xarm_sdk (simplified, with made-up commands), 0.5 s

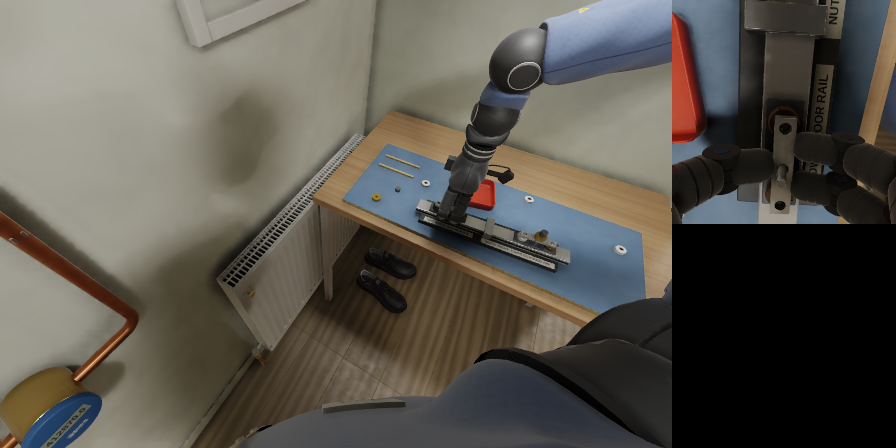R 527 -422 55, 0 0 -100, -74 67 0, 10, tips 0 -17 158, 15 15 160, -15 15 160. Base. Camera 140 -15 606, 60 -17 -78, -26 -96 1
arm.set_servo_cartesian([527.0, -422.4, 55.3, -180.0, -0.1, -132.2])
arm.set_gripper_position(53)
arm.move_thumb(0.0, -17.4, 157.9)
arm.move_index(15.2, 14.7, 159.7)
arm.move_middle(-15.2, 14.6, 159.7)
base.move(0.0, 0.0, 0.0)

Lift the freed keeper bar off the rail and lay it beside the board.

arm.set_servo_cartesian([529.1, -421.8, 94.3, -180.0, -0.1, -132.7])
arm.set_gripper_position(0)
arm.move_thumb(0.0, -10.1, 154.6)
arm.move_index(15.2, 8.1, 156.7)
arm.move_middle(-15.2, 8.0, 156.8)
